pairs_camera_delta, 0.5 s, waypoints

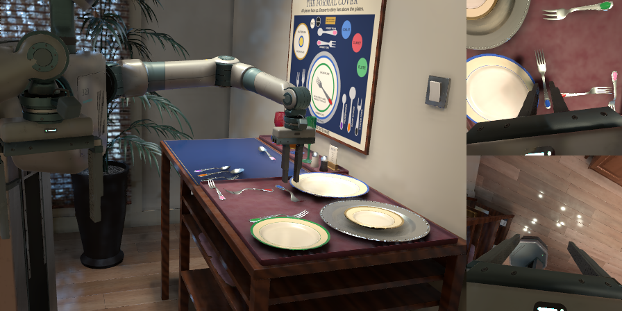R -288 104 775, -4 97 26, -83 11 -55, 128. L 184 73 1569, -4 97 26, -95 4 -30, 28. Base. Camera 532, 4 -97 -26

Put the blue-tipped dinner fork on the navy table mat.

R: position x=+0 y=+0 z=+0 | L: position x=-2 y=+27 z=+9 grip=-8 | base forward=+0 left=+0 turn_left=+0.0
